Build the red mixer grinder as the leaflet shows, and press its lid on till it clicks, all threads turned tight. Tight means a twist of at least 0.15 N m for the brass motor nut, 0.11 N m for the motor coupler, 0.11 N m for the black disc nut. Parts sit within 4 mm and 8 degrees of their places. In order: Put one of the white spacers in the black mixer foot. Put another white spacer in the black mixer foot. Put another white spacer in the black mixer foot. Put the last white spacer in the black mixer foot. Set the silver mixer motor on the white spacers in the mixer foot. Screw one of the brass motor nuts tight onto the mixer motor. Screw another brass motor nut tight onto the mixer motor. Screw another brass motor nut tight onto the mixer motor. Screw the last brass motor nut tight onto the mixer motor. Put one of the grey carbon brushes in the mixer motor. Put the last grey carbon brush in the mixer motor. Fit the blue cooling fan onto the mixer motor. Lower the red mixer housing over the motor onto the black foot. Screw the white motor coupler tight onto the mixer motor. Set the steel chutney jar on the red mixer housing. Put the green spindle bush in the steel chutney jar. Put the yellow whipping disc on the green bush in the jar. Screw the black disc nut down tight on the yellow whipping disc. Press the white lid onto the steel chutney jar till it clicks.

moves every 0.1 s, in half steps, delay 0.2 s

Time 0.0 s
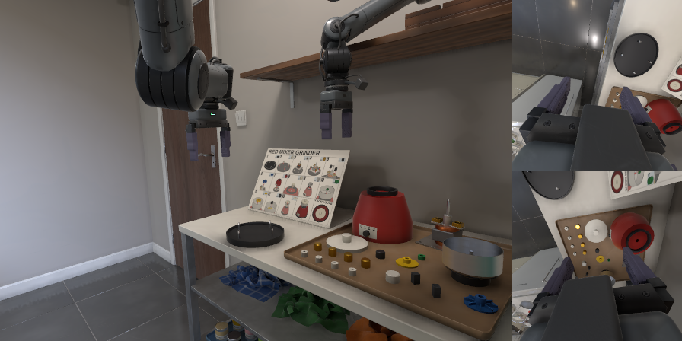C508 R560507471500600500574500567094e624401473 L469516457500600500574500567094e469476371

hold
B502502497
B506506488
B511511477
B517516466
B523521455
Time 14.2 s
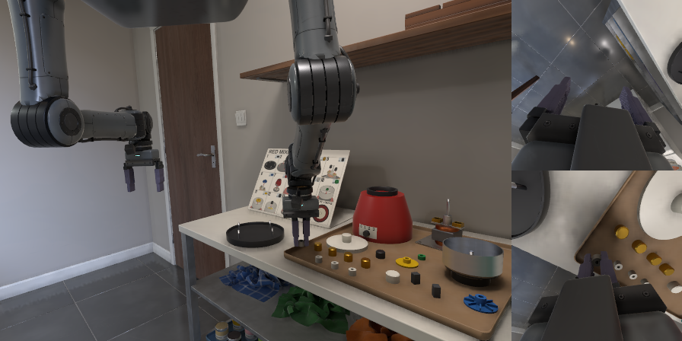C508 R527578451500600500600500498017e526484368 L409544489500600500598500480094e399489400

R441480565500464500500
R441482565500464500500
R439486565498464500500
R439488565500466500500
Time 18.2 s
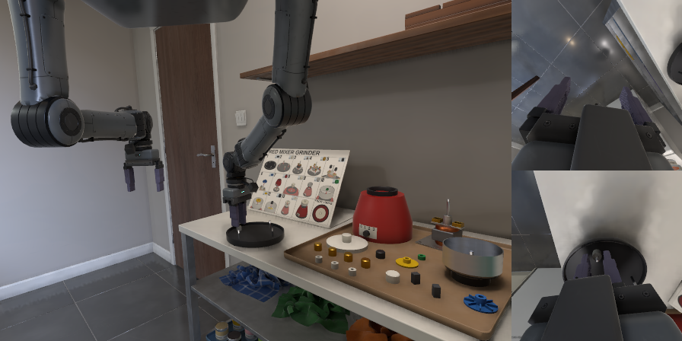C508 R483578499500600500563500578026e519484427 L409543490500600500598500480094e399489400

R561486435500536500500
R561496431500538500500
R561500431500538500500
R561500433500538500500
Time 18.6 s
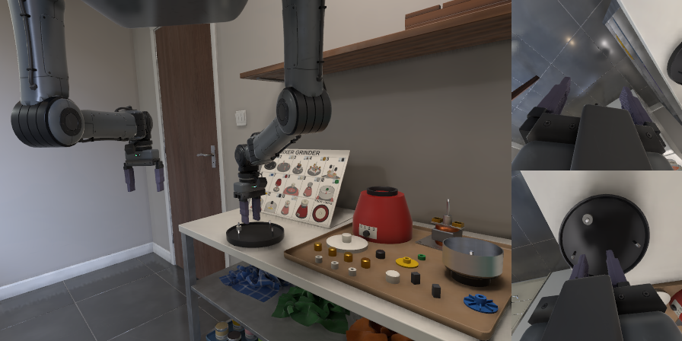C508 R497573484500600500582500557036e527489403 L409544489500600500598500480094e399489400

R561500433500538500500
R561500433500536498500
R561502433498536498500
R561504435500536500500
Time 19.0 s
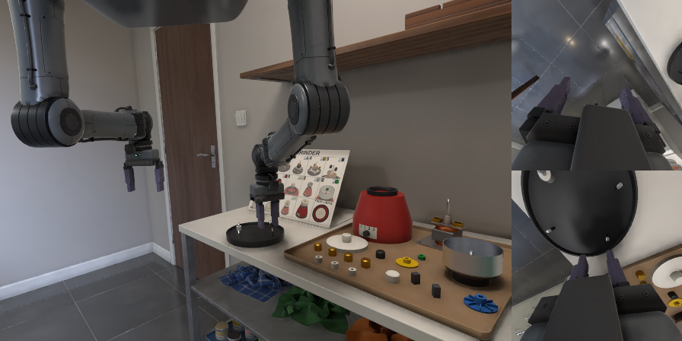C508 R509572471500600500594500534036e529489390 L409544489500600500598500480094e399489400

R559504435500538500500
R559506433500538500500
R561508433500536500500e467482441
R561510433500536500500
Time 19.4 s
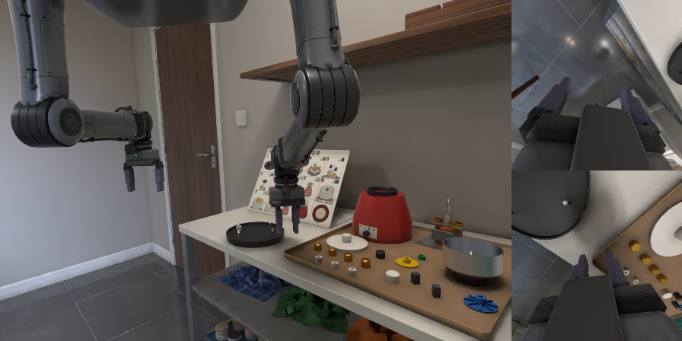C508 R524573454500600500600500503036e527485370 L409544489500600500598500480094e399489400

R559514437500536500500
R549520448500530498500
R535524460498522498500
R519516478498512500500
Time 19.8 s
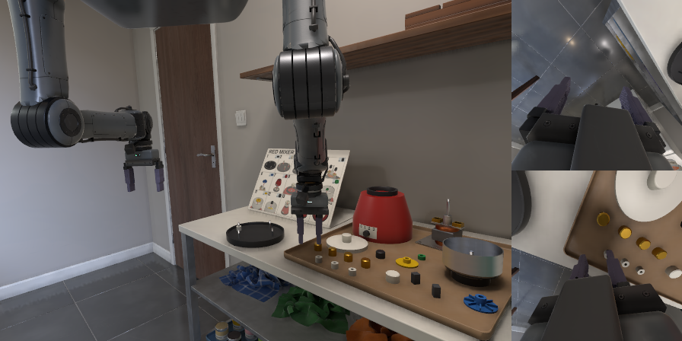C508 R535576442499600500598501479036e520482363 L409544489500600500598500480094e399490400

R505504495500504500500
hold
hold
R500520500500500500496
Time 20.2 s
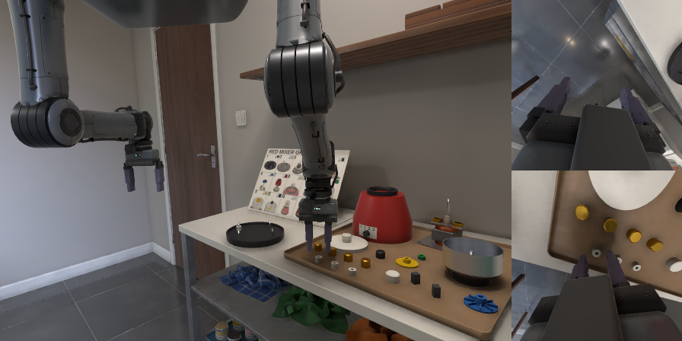C508 R539578438500600500596500471036e517481361 L409544490500600500598500480094e399490400

R500538502
R498536502
R500524500
R500512500
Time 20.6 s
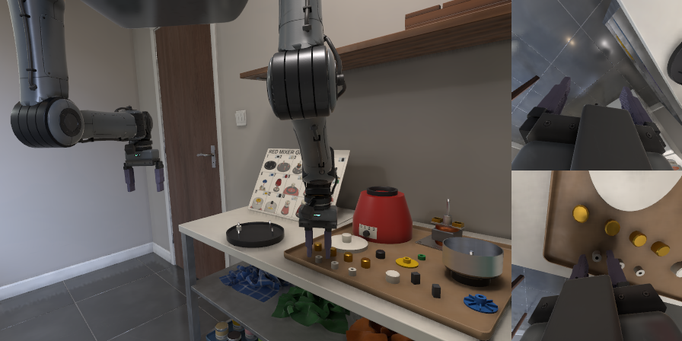C508 R539584438500600500596500471034e518482363 L409544489500600500598500480094e399490400

hold
hold
R500500498500500500482
hold
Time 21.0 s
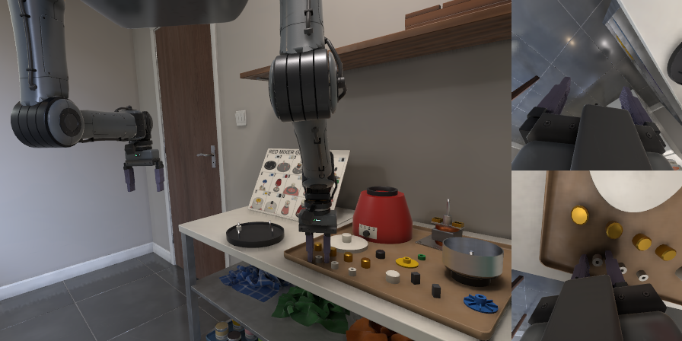C508 R538586438500600500596500471032e519483364 L409544489500600500598500480094e399490400

hold
hold
hold
R500500500500500500497
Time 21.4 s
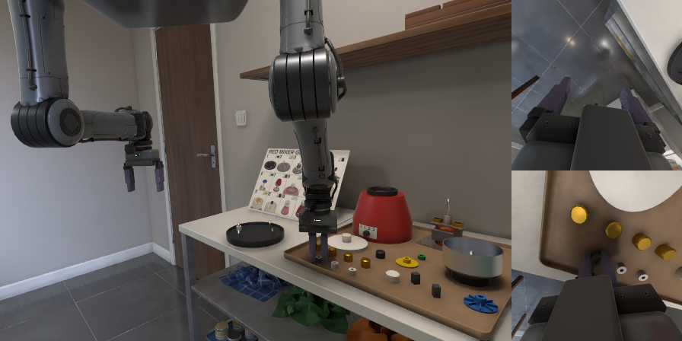C508 R539586438500600500596500471017e519482364 L409544489500600500598500480094e399490400

R500500500500500500497
R500500500500500500497
R500500500500500500497
R500500500500500500497
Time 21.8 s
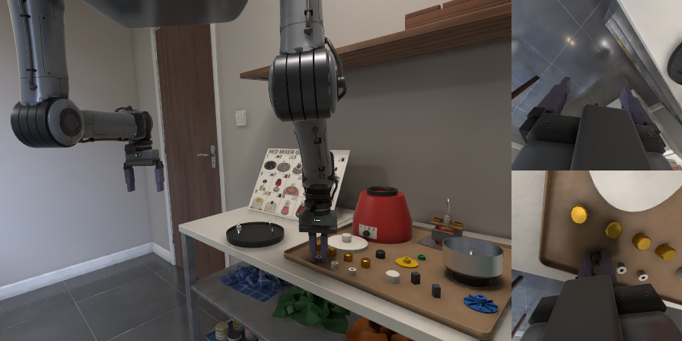C508 R539586438500600500596500471017e519482364 L409544489500600500598500480094e399490400

R500500502500500500497e525500497
R500500502500500500497e551498492
Re561496494
R500500500500498500497e561496498
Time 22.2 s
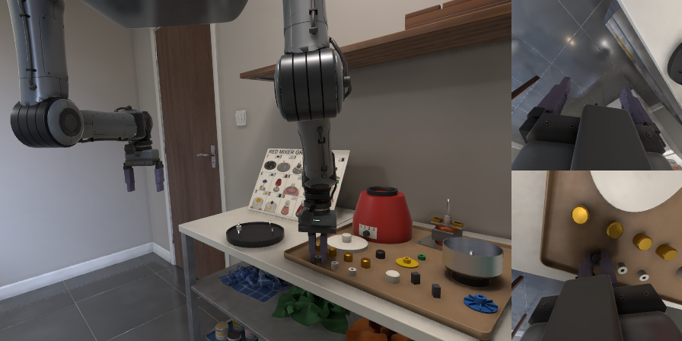C508 R538586438500600500596500471017e521482364 L409544489500600500598500480094e399490400

R498500500500498500497e562494502
R500500500500500502497e562494506
R500494500500500502497e544494504
R500480500e515494494
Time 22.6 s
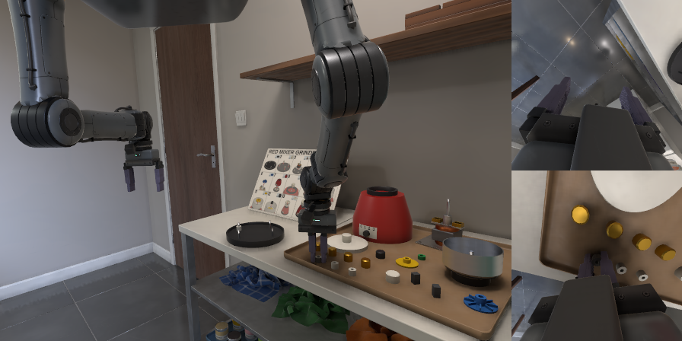C508 R538586438501600500596499472017e535481363 L409544489500600500598500480094e399489400

R488466515500520500497
R473456539500548500497
R460454561500570500497
R455460571500582500500
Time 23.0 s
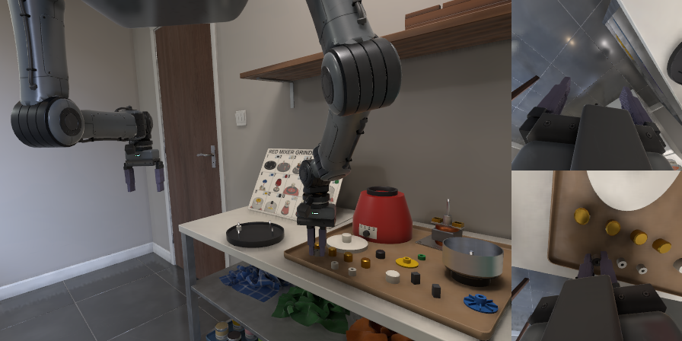C508 R537581440500600500592500462017e539481363 L409544489500600500598500480094e399489400

R455470571500586500500
R452474573500586500500
R452478573500586500500
R452482573500588498500e490516563
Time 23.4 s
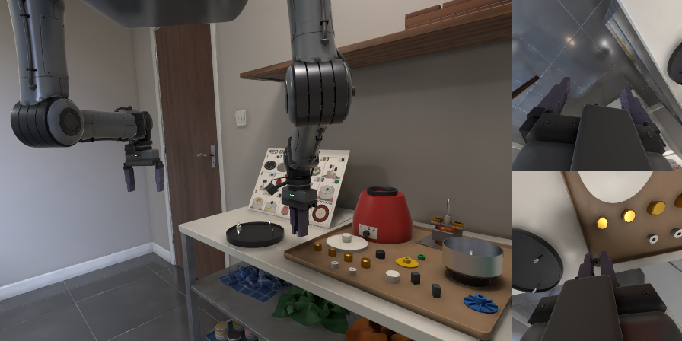C508 R526572458499600500545500411017e523486373 L409544489500600500598500480094e399489400

R452488573500588498500e491516569
R454494573500586500500e480512574
R458502563500576500500e471506571
R465512550500560500500
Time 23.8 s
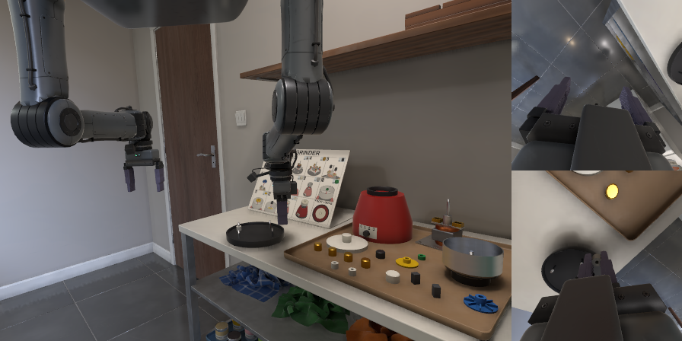C508 R517569472500600500488500401017e521488384 L409544489500600500598500480094e399489400

R480512530500538500497
R493506511500516500497
R500502500500502498497
R502500500502498498497
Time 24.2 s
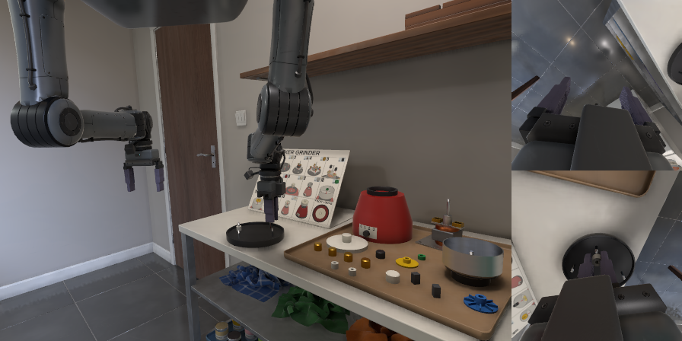C508 R510571481499600499451499413017e514489397 L409544490500600500598500480094e399489400

R502500502502500500497
R500500500
hold
hold
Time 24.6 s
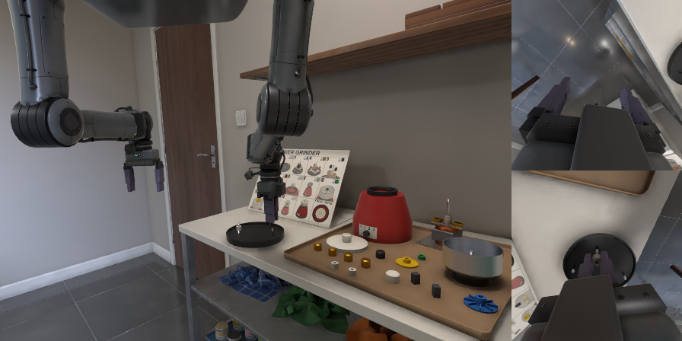C508 R510571481500600500451500413017e514489397 L409544489500600500598500480094e399489400

R500502500
R500510500
R502520500
R502524500
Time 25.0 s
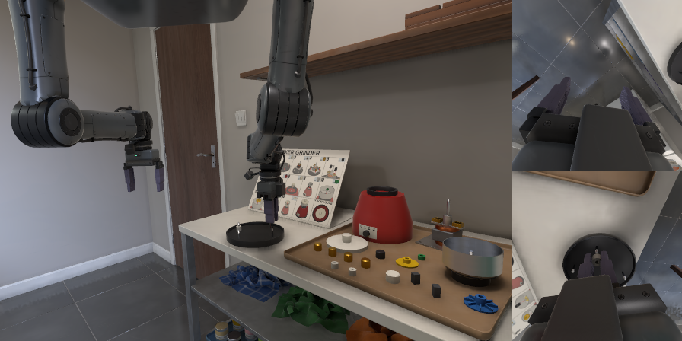C508 R510572481500600500451500413017e514489397 L409544489500600500598500480094e399489400

R500524500
R498528500
R498530500
R500530500
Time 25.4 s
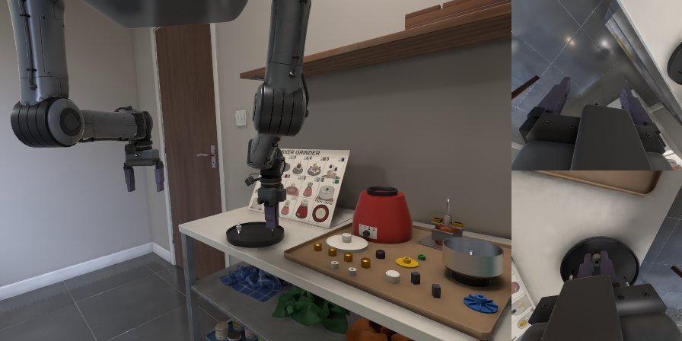C508 R511577481500600500451500413017e512489398 L409544489500600500598500480094e399489400

R500528500
R500516500
hold
hold
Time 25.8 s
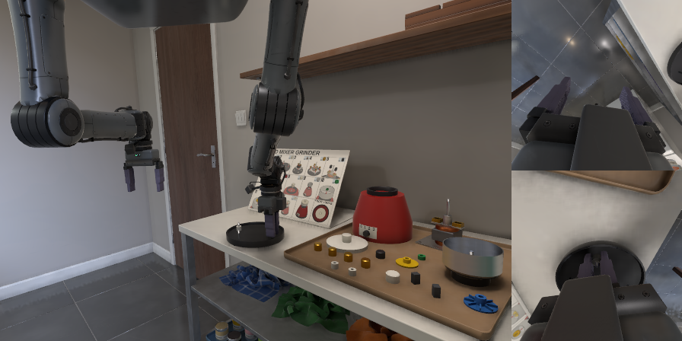C508 R510583481500600500451500413017e510488401 L409544490500600500598500480094e399489400

R500502500500500500510
R500502500500500500509
hold
hold
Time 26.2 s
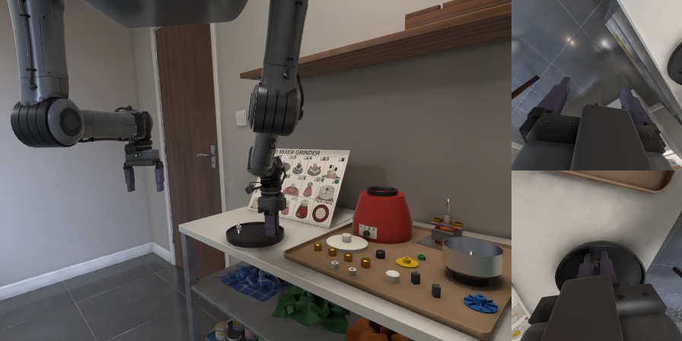C508 R510583481500600500451500413017e510488401 L409544489500600500598500480094e399489400

hold
hold
hold
hold
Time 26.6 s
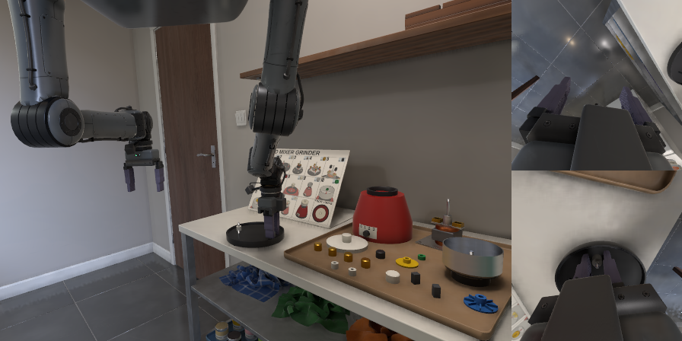C508 R510583481500600500451500413026e510488401 L409544489500600500598500480094e399489400

R502466500
R505434495500496500510
R518440472500478500500
R535462448498456500500
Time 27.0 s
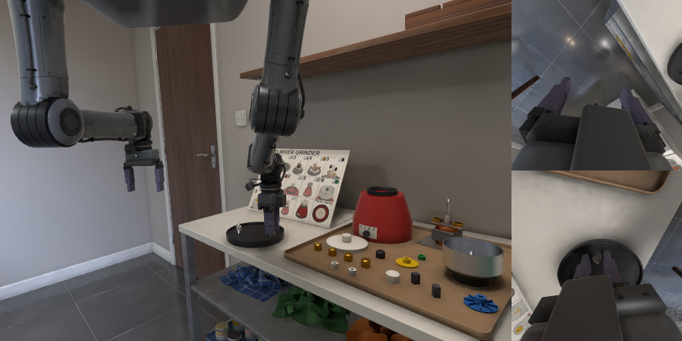C508 R511578481500600501451500413026e511488400 L409544490500600500598500480094e399489400

R547480431498442500500
R552490426500436500500
R552498424500434500500
R552502424500434500500e522482426
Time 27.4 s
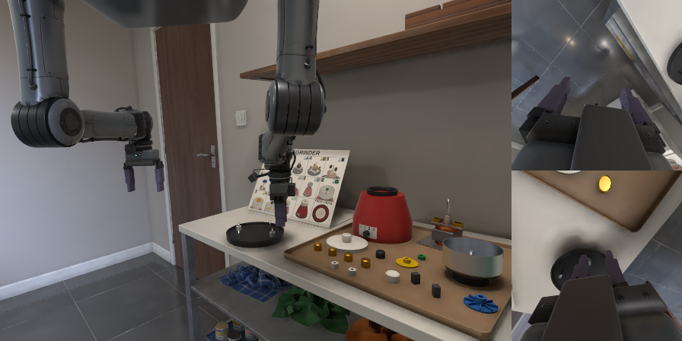C508 R520570467500600500490500400036e519488382 L409544490500600500598500480094e399489400

R552504426500434500500e517480432
R552506424500434500500
R550510424498434500500
R552514424500434500500
